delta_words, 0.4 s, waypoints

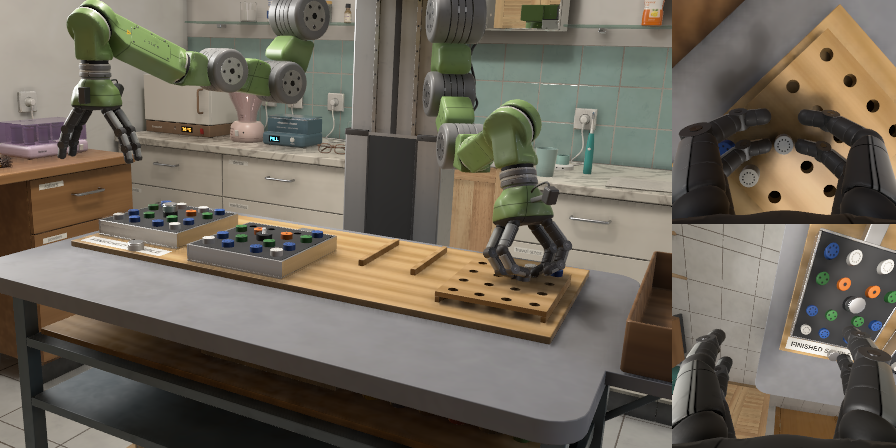R -472 219 1419, 0 100 0, 97 0 -23, 126, tips 18 -74 147, 18 74 147, -18 74 147, -18 -74 147. L 325 352 1084, 11 93 -36, -95 0 -31, 26, tips 18 21 131, 18 -21 131, -18 -21 131, -18 21 131. Base. Camera 390, 1 24 97, 100 -3 0

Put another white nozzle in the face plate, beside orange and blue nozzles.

R right 0 tipaway 0 L left 2 down 5 away 1 close 12t500495500i500506500m500502500r500495499 B500500500
